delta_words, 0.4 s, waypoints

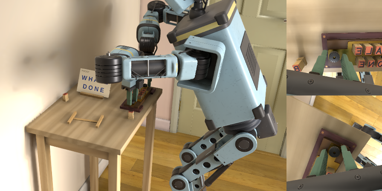R 48 825 1692, 0 100 0, 94 0 33, 33. L -10 825 1521, -1 100 1, 55 -1 84, 34. Base. Camera 863, 2 46 89, 100 -5 0

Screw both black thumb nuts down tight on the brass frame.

R right 0 ccw 53 L right 0 ccw 51 tipright 1 B500500500
